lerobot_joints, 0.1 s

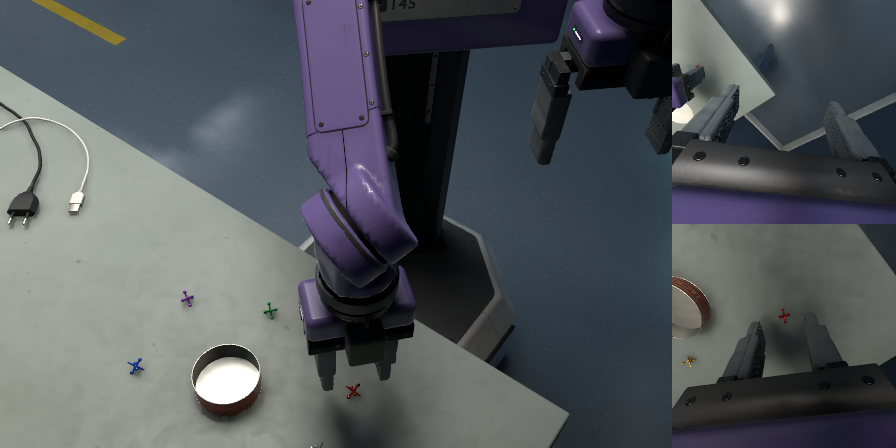R joints 134 -11 -2 79 29 -66 13, 587 -188 52, 0 0 -100, -8 100 0, 45. L joints 153 -8 28 70 25 -99 59, 518 31 264, 0 0 -100, 0 100 0, 94. Torso joints 651. Camera 962 -253 684, -66 8 -74, 12 99 0
{"right_j1.pos": 134.3, "right_j2.pos": -10.8, "right_j3.pos": -2.2, "right_j4.pos": 78.7, "right_j5.pos": 28.9, "right_j6.pos": -65.5, "right_j7.pos": 13.2, "right_grip.pos": 48, "left_j1.pos": 152.8, "left_j2.pos": -8.3, "left_j3.pos": 27.6, "left_j4.pos": 69.9, "left_j5.pos": 24.6, "left_j6.pos": -98.9, "left_j7.pos": 59.3, "left_grip.pos": 100, "t1.pos": 651.3}

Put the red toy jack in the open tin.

{"right_j1.pos": 134.3, "right_j2.pos": -10.8, "right_j3.pos": -2.2, "right_j4.pos": 79.0, "right_j5.pos": 28.8, "right_j6.pos": -65.1, "right_j7.pos": 12.9, "right_grip.pos": 48, "left_j1.pos": 152.8, "left_j2.pos": -8.3, "left_j3.pos": 27.6, "left_j4.pos": 69.9, "left_j5.pos": 24.6, "left_j6.pos": -99.0, "left_j7.pos": 59.3, "left_grip.pos": 100, "t1.pos": 651.3}
